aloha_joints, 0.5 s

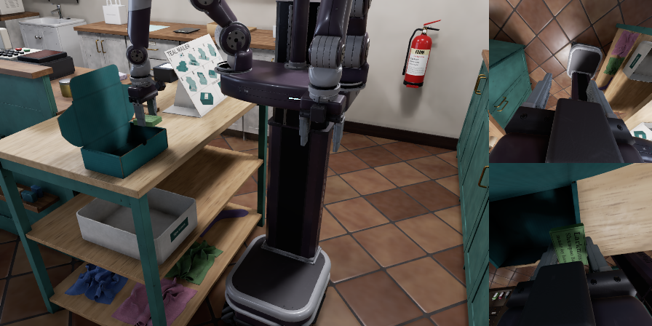R joints 50 34 8 126 0 12 37, 258 -422 111, -1 1 -100, -100 -5 1, 55. L joints 3 27 -4 129 -1 34 -3, 361 208 200, -11 0 -99, 0 -100 0, 70. Torso joints 826. Base. Camera 1185 407 602, -78 -39 -49, -44 90 0
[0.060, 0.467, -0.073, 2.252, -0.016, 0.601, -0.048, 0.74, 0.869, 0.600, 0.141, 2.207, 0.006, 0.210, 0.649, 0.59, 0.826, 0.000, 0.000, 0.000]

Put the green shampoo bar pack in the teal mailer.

[0.060, 0.467, -0.074, 2.253, -0.015, 0.602, -0.049, 0.74, 0.639, 0.778, 0.070, 1.888, -0.068, 0.371, 0.965, 0.49, 0.826, 0.000, 0.000, 0.000]
